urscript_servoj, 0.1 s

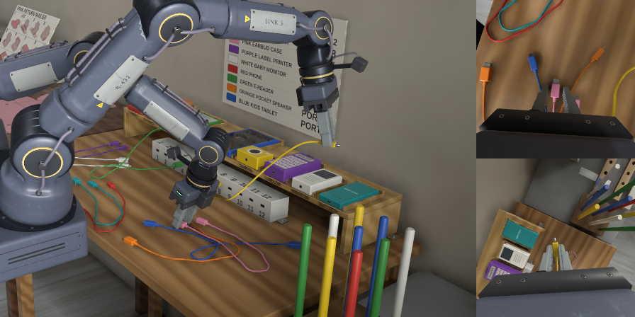R joints 24 30 16 66 -40 73 55, 550 -462 283, 13 -23 -97, -87 -49 0, 11. L joints -55 87 -19 54 -4 75 153, 414 -162 16, -8 37 -93, 98 19 -1, 29. Torso joints 539. Base. Camera -403 -1260 696, 62 70 -35, 76 -65 5
servoj([0.4241, 0.5198, 0.2723, 1.1455, -0.7005, 1.2823, 0.9651]) # right
rq_move(230) # right
servoj([-0.9664, 1.5245, -0.3232, 0.9350, -0.0718, 1.3082, 2.6660]) # left
rq_move(188) # left
set_torso([0.539])
set_base([0.000, 0.000, 0.0000])

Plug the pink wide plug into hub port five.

rq_move(255) # right
servoj([-0.9704, 1.5209, -0.3247, 0.9427, -0.0723, 1.2993, 2.6702]) # left
rq_move(255) # left
